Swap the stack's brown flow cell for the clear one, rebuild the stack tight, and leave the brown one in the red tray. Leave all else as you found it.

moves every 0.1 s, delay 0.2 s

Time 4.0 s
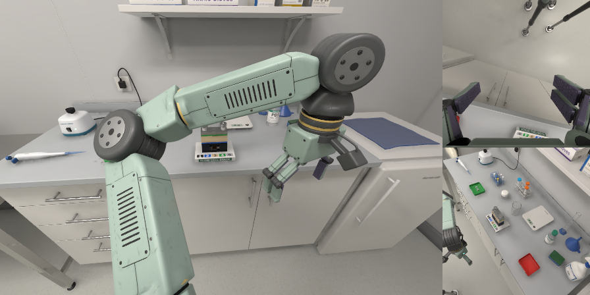C535 R541571313500600500408500460120e458544316

hold
B505498500
B517494500
B532489500
B544485500
B550482500
B549482500
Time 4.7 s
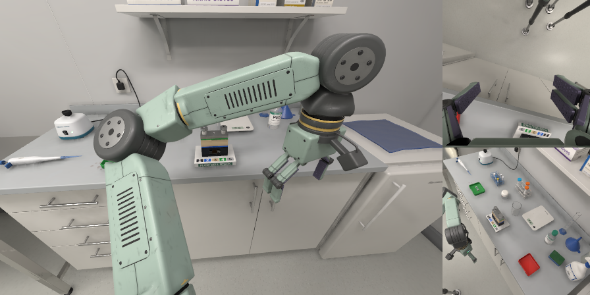C535 R541571313500600500408500460120e458544313

B540486500
B525491500
B509497500
hold
hold
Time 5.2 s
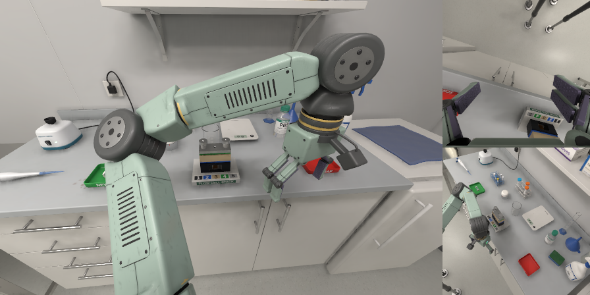C535 R542571313500600500408500460120e458544315

hold
hold
hold
R496493505500505500460
R491486512500510500460
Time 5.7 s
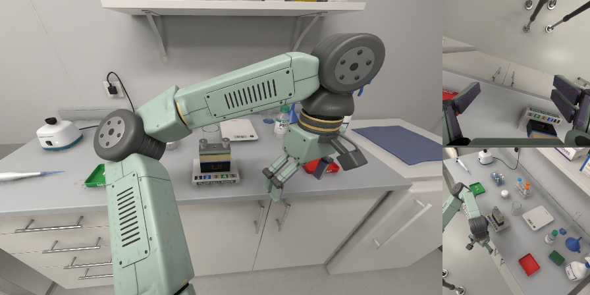C535 R541571313500600500408500460120e458544316

R481484523500515500460e490503497
R473487533500518500460e480495486
R467489541500519500460e477496485
R466490544501520500460e482499488
R465491546501521500460e484497488
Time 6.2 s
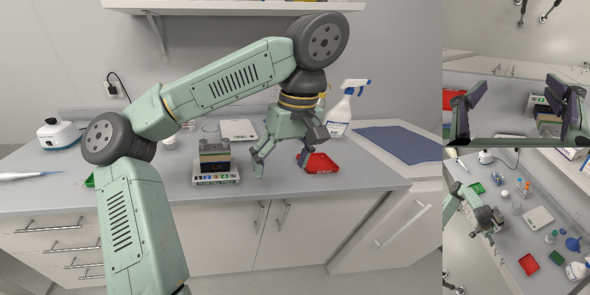C535 R533565324500600500402500483097e453544314

R464492545501521501460e487492486
R464491545501520501467e490489486
R465493544501520500500e494490489
R468495542501520500500e497492493
R470498538501519501500e500496497
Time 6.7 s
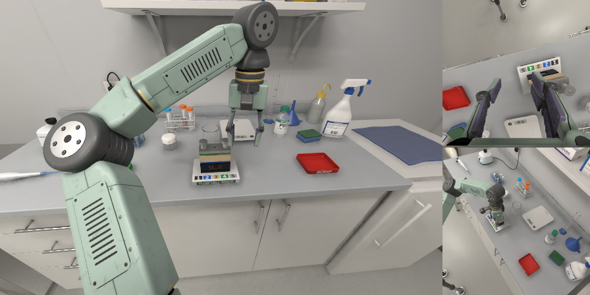C535 R514560347500600499402500520052e446542307

R479504527501516501500e500501500
R489508515501511500500
R496506507501506500500
R499502502
hold
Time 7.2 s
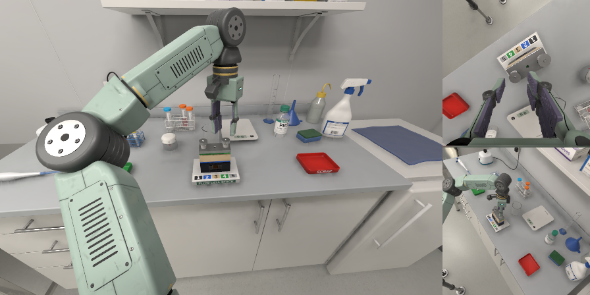C535 R502561362501600500411501546041e445542306

hold
R502506499
R503512498
R502516498
R501516499
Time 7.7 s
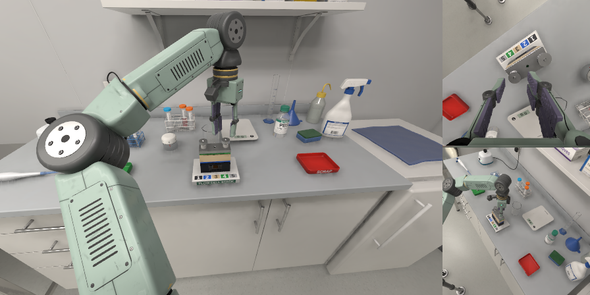C535 R503563361500600500412500547041e444542306

R501513500
R500510500
R500506500
hold
hold
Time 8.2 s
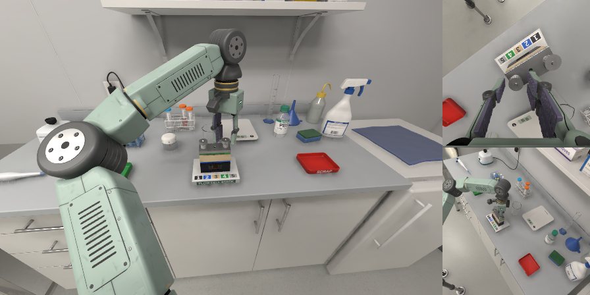C535 R503569361500600500412500547041e442546306

hold
hold
R500500500500500500474
hold
hold
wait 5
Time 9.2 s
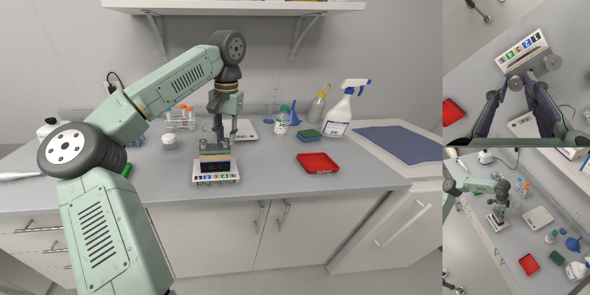C535 R503570361500600500412500547029e442546306

hold
hold
hold
hold
R499500500500492501500
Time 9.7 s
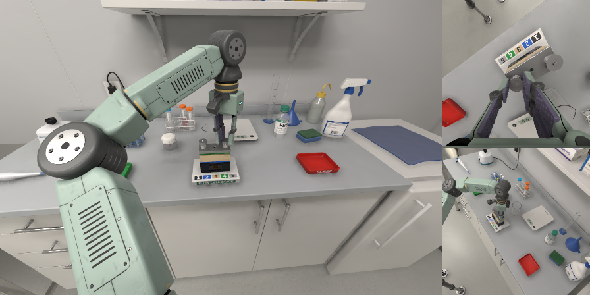C535 R503570361500600500412500547024e442546306

R499500500500483501500
R499499500500473500500
R499499500500465500500
R499499500500455500500
R499499500500448500500
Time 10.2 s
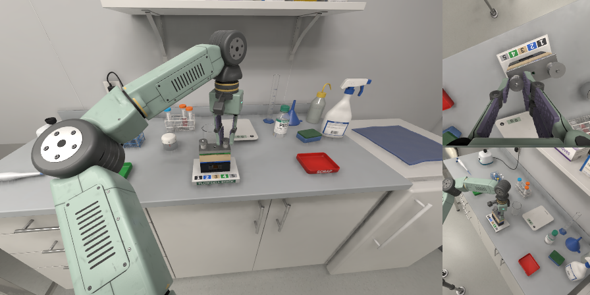C535 R503570361500600500402500521024e442544305

R499499500500445500500e501486492
R499499500500446500500e501491495
R500499499500446500500e501497498
R500499499500445500500e501498498
R500499499500447500500e500499500
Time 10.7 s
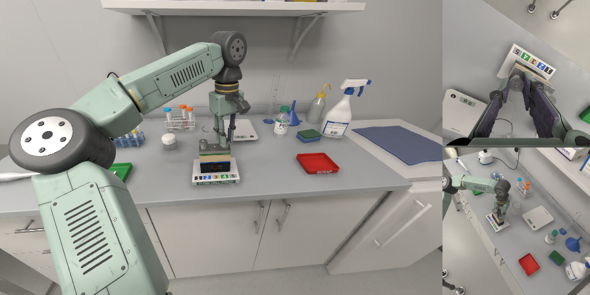C535 R503570361500600500432500427024e442538301

R500499499500446500500e500498499
R500499500500446500500e500502501
R500499500500445500500
R500499500500445499500e500500500
R500499500500446499500e499502501
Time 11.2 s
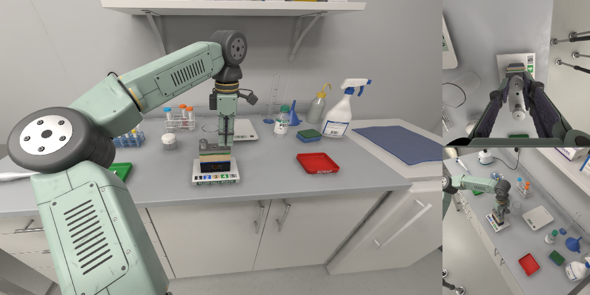C535 R503570361500600500513500401024e442537301

R500499500500445500500e499504503
R501499500500446500500e501498500
R501499500500446500500e500499499
R501499500500445500500e500502501
R500499500500446500500e500501500
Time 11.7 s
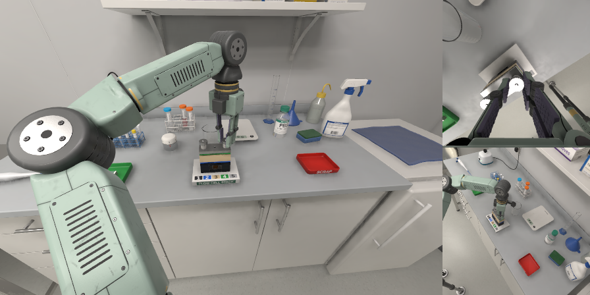C535 R503570361500600500593500465024e442537301

R500499500500446500500e500500500
R500499501500445500500e500498499
R500499501500445500500e500502501
R500499501500446500500e500498498
R500499501501445500500e500500500
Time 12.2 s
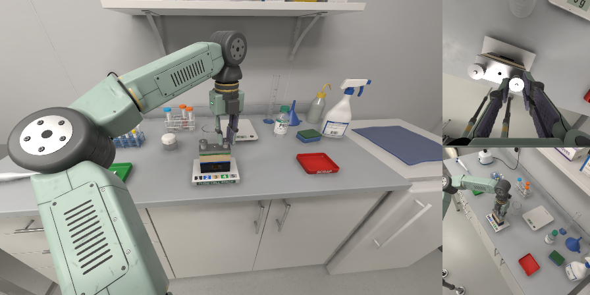C535 R503570361500600500582500558024e442538301

R500499501501445500500e500496498
R500499501500446500500e500500500
R500499501500445500500e501496497
R499499501500448500500
R499499501500467500500
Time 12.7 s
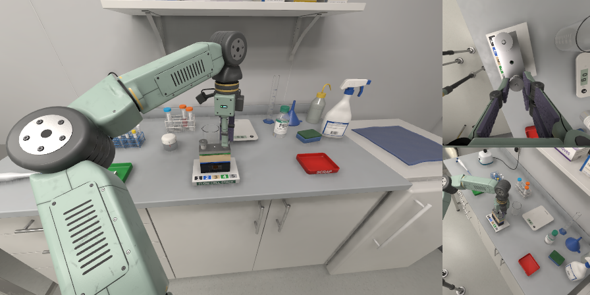C535 R503570361500600500507500600024e442537301

R499499501500487500500
hold
hold
R500500500
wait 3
R499500500500502500510
R499499500500507500509
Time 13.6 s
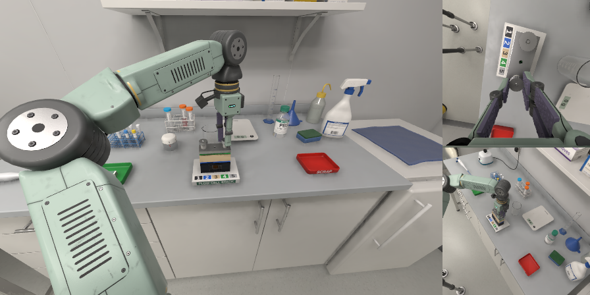C535 R503570361500600500468500595024e443534299

R499499500500525500500
R500500500501544500500
R500501500501552500500
R500500500500554501500e499520513
R500500500500555501500
